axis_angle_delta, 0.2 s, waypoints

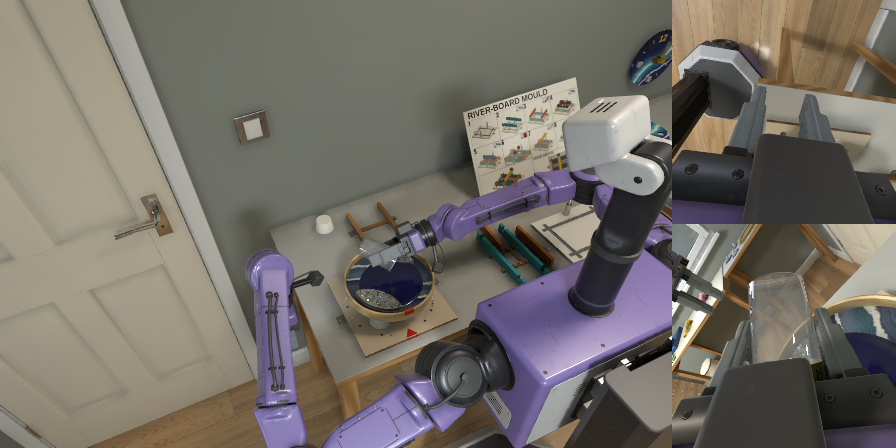R 459 209 998, 14 96 -25, 77 -26 -58, 58. L 331 470 1006, 0 0 -100, 100 -2 0, 35. Base. Camera -248 507 1842, 70 -21 -69, -37 -92 -10

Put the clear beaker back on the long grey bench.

right position: 0.5 0.2 -0.3; rotation: -0.03 0.96 -0.26 10.7; gripper: 5.5
left position: 0.0 0.0 0.0
base: 0.0 0.0 0.0
